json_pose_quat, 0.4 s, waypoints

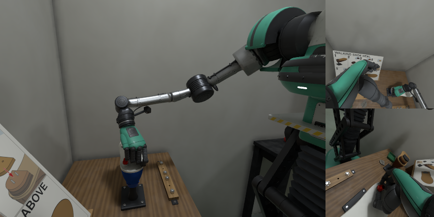R 479 -245 165, 0 -1 -100, -36 93 -1, 13, tips 17 28 106, 18 67 108, 7 44 71, -10 40 63, -21 40 57. L 498 30 646, -4 -73 -68, -93 -23 29, 96, tips 15 12 123, 21 -106 124, 4 -106 125, -13 -107 122, -28 -104 102. Base. Camera 514 262 494, -23 -94 -24, -97 23 2
{"right": {"position": [0.479, -0.245, 0.165], "rotation": [0.001, -0.184, 0.983, -0.004], "gripper": 0.013, "thumb": [0.017, 0.028, 0.106], "index": [0.018, 0.067, 0.108], "middle": [0.007, 0.044, 0.071], "ring": [-0.010, 0.040, 0.063], "little": [-0.021, 0.040, 0.057]}, "left": {"position": [0.498, 0.030, 0.646], "rotation": [0.340, 0.754, -0.521, 0.211], "gripper": 0.096, "thumb": [0.015, 0.012, 0.123], "index": [0.021, -0.106, 0.124], "middle": [0.004, -0.106, 0.125], "ring": [-0.013, -0.107, 0.122], "little": [-0.028, -0.104, 0.102]}, "base": [0.000, 0.000, 0.000]}

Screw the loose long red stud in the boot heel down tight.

{"right": {"position": [0.478, -0.243, 0.168], "rotation": [-0.002, -0.485, 0.875, -0.003], "gripper": 0.009, "thumb": [0.017, 0.031, 0.106], "index": [0.017, 0.063, 0.108], "middle": [0.007, 0.044, 0.074], "ring": [-0.010, 0.040, 0.066], "little": [-0.021, 0.039, 0.060]}}
